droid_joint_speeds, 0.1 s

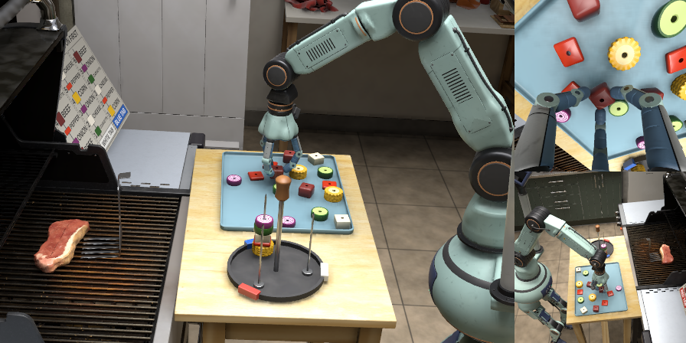R joints 3 23 99 0 51 -145, 489 -28 992, 0 0 -100, -79 62 0, 35, tips 0 -26 146, 22 13 146, -21 13 146. Torso joints 281. Base. Camera 18 1499 1832, 28 -83 -47, -94 -35 6

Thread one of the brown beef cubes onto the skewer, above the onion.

[-0.16, -0.29, -0.12, -0.03, 0.40, 0.22, 0.86, 0.000, 0.000, 0.000, 0.000, 0.000, 0.000, 0.000, 0.000, 0.000, 0.000, 0.000, 0.000, 0.00]
